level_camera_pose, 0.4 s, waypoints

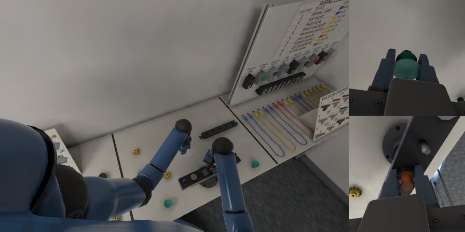R 184 774 282, -1 100 -2, 85 0 -52, 26. L 41 816 407, 0 100 0, 41 0 -91, 36. Base. Camera 908, 0 78 62, 100 0 0
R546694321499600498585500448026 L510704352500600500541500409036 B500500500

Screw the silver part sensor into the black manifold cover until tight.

R546693321500600499543499410014 L510704352500600500541500409025
